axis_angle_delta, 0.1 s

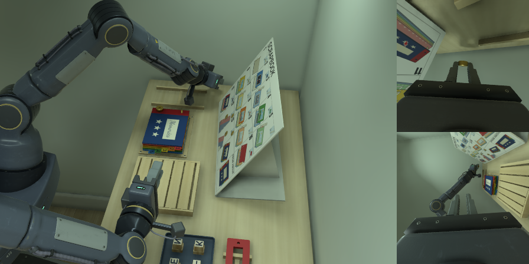R 493 113 216, -8 100 0, 0 0 -100, 15. L 471 712 65, 27 77 -57, -95 33 0, 22. Base. Camera 784 -551 966, -21 72 -66, 95 30 2

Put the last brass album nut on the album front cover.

right position: 0.0 0.0 0.0
left position: -1.9 -4.9 1.4; gripper: 0.0
base: 0.0 0.0 0.0
